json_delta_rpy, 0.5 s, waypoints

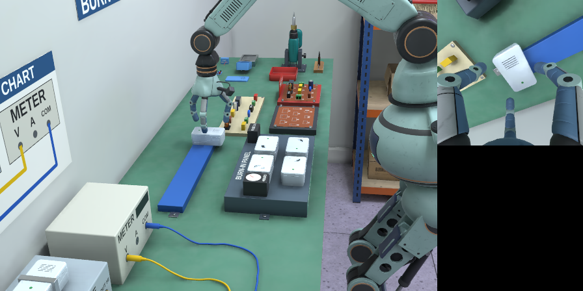R 553 15 83, 1 0 -100, 85 53 1, 92, tips 0 -54 147, 47 28 147, -46 27 147. Base. Camera 137 1471 706, 23 -88 -42, -97 -24 -5

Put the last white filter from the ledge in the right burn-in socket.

{"arm": {"position": {"x": -0.1, "y": 2.1, "z": -29.2}, "grip": 0.55, "thumb": {"thumb_x": 0.0, "thumb_y": 8.4, "thumb_z": 0.0}, "index": {"index_x": -6.4, "index_y": -4.3, "index_z": 0.0}, "middle": {"middle_x": 6.4, "middle_y": -3.7, "middle_z": 0.0}}}
